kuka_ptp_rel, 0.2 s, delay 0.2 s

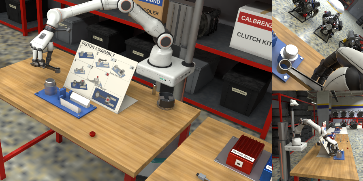R joints 42 44 63 18 59 -78, 691 -431 124, -1 0 -100, 100 5 -1, 20, tips 21 46 176, 33 87 178, 9 88 178, -15 61 80, -31 60 73. Torso joints 499. Camera 1856 952 1009, -73 -46 -50, -57 82 9

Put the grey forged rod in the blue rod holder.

PTP_REL {A1 -4.33, A2 -1.92, A3 1.83, A4 -1.25, A5 -2.94, A6 6.70}
GRIP(4.7)
